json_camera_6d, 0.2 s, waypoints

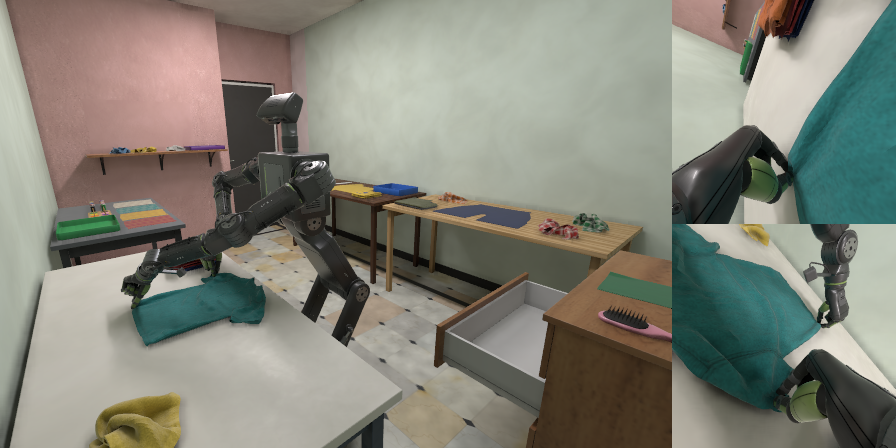R -522 212 1405, 0 96 27, -44 24 -86, 0, tips 15 39 125, 17 52 126, 6 45 63, -10 43 56, -22 42 51. L -719 286 1162, -36 93 -2, 61 22 -76, 0, tips 14 -39 123, 17 -53 124, 7 -45 63, -10 -43 56, -22 -42 51. Base. Camera 1370, -2 -96 -27
{"right": {"position": [-0.522, 0.212, 1.405], "rotation": [0.898, 0.117, -0.424, -0.440, 0.244, -0.864], "gripper": 0.000, "thumb": [0.015, 0.039, 0.125], "index": [0.017, 0.052, 0.126], "middle": [0.006, 0.045, 0.063], "ring": [-0.010, 0.043, 0.056], "little": [-0.022, 0.042, 0.051]}, "left": {"position": [-0.719, 0.286, 1.162], "rotation": [0.709, 0.281, 0.647, 0.609, 0.220, -0.762], "gripper": 0.000, "thumb": [0.014, -0.039, 0.123], "index": [0.017, -0.053, 0.124], "middle": [0.007, -0.045, 0.063], "ring": [-0.010, -0.043, 0.056], "little": [-0.022, -0.042, 0.051]}, "base": [0.000, 0.000, 0.000]}

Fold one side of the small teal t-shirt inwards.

{"right": {"position": [-0.520, 0.204, 1.399], "rotation": [0.896, 0.120, -0.427, -0.443, 0.247, -0.862], "gripper": 0.000, "thumb": [0.021, 0.079, 0.103], "index": [0.026, 0.013, 0.101], "middle": [0.006, 0.045, 0.062], "ring": [-0.010, 0.043, 0.056], "little": [-0.021, 0.041, 0.052]}, "left": {"position": [-0.717, 0.284, 1.159], "rotation": [0.709, 0.266, 0.653, 0.615, 0.219, -0.757], "gripper": 0.000, "thumb": [0.021, -0.073, 0.105], "index": [0.024, -0.022, 0.105], "middle": [0.007, -0.045, 0.063], "ring": [-0.011, -0.042, 0.056], "little": [-0.021, -0.041, 0.052]}, "base": [0.000, 0.000, 0.000]}
